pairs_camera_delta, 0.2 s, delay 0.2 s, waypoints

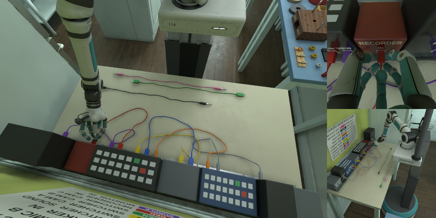R -328 128 709, -11 94 34, -41 -35 84, 25, tips 0 -28 146, 27 -9 147, 7 10 147, 12 -17 93, -12 -4 147. Base. Camera 735, -7 -41 -91

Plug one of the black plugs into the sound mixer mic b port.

position x=-1 y=-16 z=-13 rotation rx=-0.1 ry=-0.2 rz=+0.2 grip=-1 thumb thumb_x=+0 thumb_y=+0 thumb_z=+0 index index_x=+0 index_y=+0 index_z=-1 middle middle_x=+0 middle_y=+0 middle_z=+0 ring ring_x=+0 ring_y=+0 ring_z=+0 little little_x=+1 little_y=+0 little_z=-1 | base forward=+0 left=+0 turn_left=+0.0
